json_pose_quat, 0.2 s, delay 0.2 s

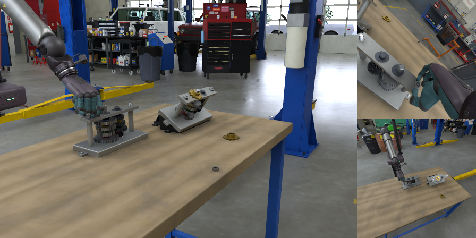R 633 61 972, -1 -1 -100, 99 12 -1, 11, tips 17 28 107, 18 65 108, 6 43 74, -10 40 66, -21 40 60. Base. Camera 1447 -639 1256, -54 80 -27, 83 56 0
{"arm": {"position": [0.633, 0.061, 0.972], "rotation": [0.001, 0.665, 0.747, -0.008], "gripper": 0.011, "thumb": [0.017, 0.028, 0.107], "index": [0.018, 0.065, 0.108], "middle": [0.006, 0.043, 0.074], "ring": [-0.010, 0.040, 0.066], "little": [-0.021, 0.040, 0.060]}, "base": [0.000, 0.000, 0.000]}

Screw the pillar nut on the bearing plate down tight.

{"arm": {"position": [0.635, 0.062, 0.975], "rotation": [0.001, 0.347, 0.938, -0.004], "little": [-0.022, 0.040, 0.059]}}
